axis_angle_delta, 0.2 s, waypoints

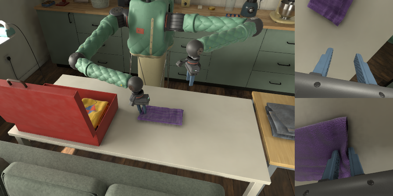R 794 126 816, 0 20 -98, 1 -98 -20, 19. L 687 383 1013, 0 0 -100, -94 -35 0, 45. Base. Camera 1757 355 1739, -76 -16 -64, -21 98 1

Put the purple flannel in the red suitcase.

right position: 0.0 0.2 -0.2; rotation: 1.00 0.08 0.00 2.5; gripper: 1.5
left position: 0.0 0.0 0.0
base: 0.0 0.0 0.0
